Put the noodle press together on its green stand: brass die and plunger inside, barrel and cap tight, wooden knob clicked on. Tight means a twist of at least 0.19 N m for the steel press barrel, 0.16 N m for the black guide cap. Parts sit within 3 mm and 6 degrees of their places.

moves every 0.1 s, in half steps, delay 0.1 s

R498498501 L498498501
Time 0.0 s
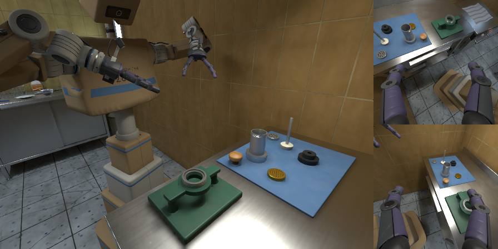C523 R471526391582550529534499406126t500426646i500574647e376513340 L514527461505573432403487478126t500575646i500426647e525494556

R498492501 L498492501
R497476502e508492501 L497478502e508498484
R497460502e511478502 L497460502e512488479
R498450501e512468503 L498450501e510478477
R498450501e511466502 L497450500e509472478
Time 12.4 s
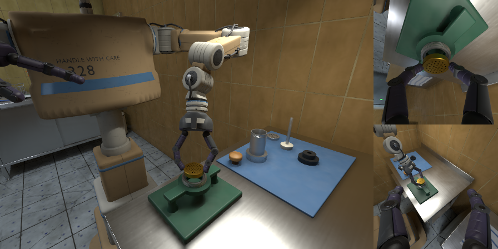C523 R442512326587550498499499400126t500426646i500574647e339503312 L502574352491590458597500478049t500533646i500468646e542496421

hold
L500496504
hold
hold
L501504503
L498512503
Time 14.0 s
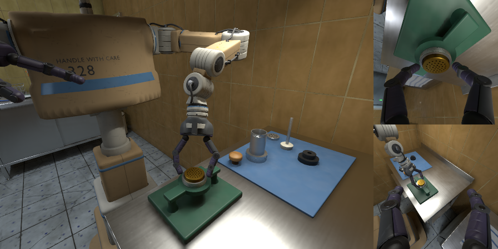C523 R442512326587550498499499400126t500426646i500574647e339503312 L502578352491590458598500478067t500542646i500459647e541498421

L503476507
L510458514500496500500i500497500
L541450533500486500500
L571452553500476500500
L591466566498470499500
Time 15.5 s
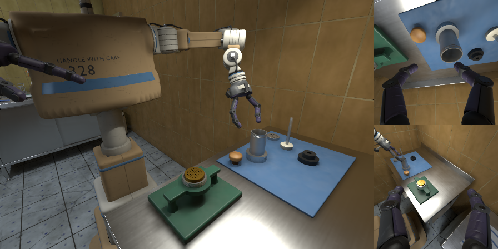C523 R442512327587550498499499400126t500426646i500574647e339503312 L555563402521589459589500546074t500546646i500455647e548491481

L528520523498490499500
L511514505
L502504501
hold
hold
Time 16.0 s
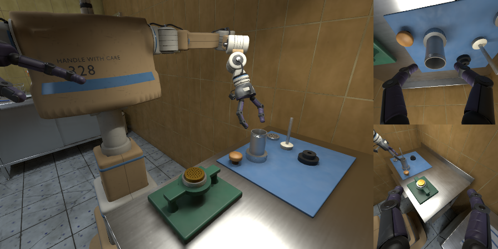C523 R443512326587550498499499400126t500426646i500574647e339503312 L561566407524588460586500552074t500546646i500455647e545492488

hold
hold
L497496498
hold
L497496498
hold
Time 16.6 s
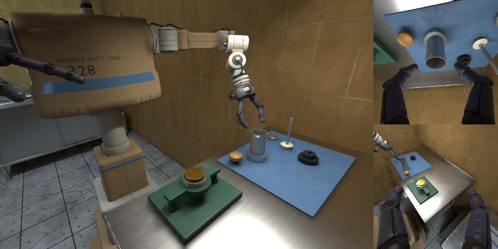C523 R442512326587550498499499400126t500426646i500574647e339503312 L561566407524588460586500552074t500546646i500455647e545492488

L497496501
hold
L499504497t500498500i500503500
L504518493500498500500t500494500i500508500
L508530488t500498500i500502500
L509540482t500493499i500509499
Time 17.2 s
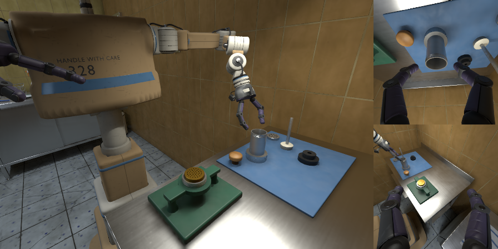C523 R442512327587550498499499400126t500426646i500574647e339503312 L561568406525588460585500552069t500543646i500458647e546492487

L509540482t500499500i500499500
L507532485t500501500
L503518492
hold
L497498501
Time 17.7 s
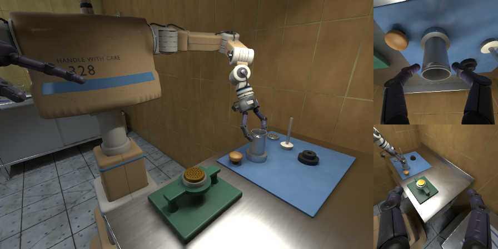C523 R443512326587550498499499400126t500426646i500574647e339503312 L564577402525588460585500553064t500541646i500460647e548495481

hold
hold
L500500500t500495500i500505500
hold
Lt500495500i500505500
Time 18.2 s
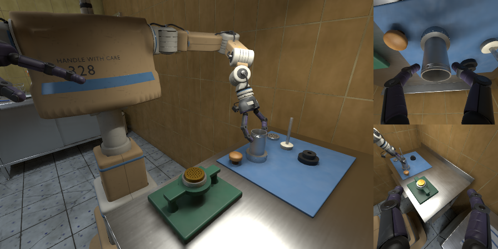C523 R442512326587550498499499400126t500426646i500574647e339503312 L564578402525588460585500553061t500539646i500461647e548495481

L497498501t500495500i500505500
Lt500495500i500505500
Lt500499500i500505500
Lt500497500i500506499
Lt500490498i500516496
L499494502t500482496i500525493
L497490501t500481495i500526492
L492474497t500481495i500527492
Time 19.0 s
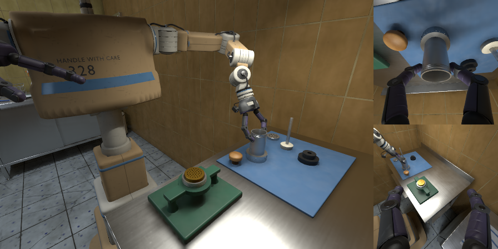C523 R442512326587550498499499400126t500426646i500574647e339503312 L564578402525588460585500553050t500534646i500467646e548495481

L484456488
L470434476500502500500e509476475
L455418462500504500500
L446420451500508500500
L438436441500512500500
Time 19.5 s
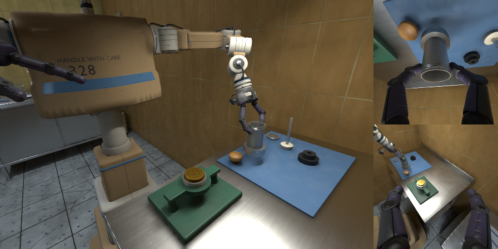C523 R443512327587550498499499400126t500426646i500574647e339503312 L559567397524588459586500551049t500533646i500467646e549491477

L434450432500514500500
L432460428501516498500
L427466429500518500500
L424470433500518500500
L421470435500518500500e486464408
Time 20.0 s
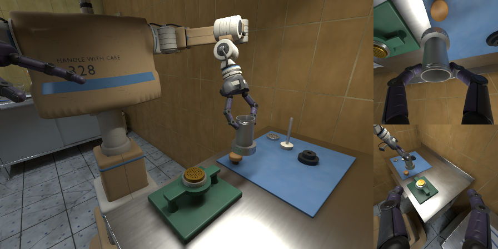C523 R443512326587550498499499400126t500426646i500574647e339503312 L542555379519588457592500540049t500533646i500467646e552486456

L419470441500518500500e478456412
L416468446500520500500e474460419
L414470449499520502500e466458423
L411476453499518502500e460462425
L412480456499518502500e458478425
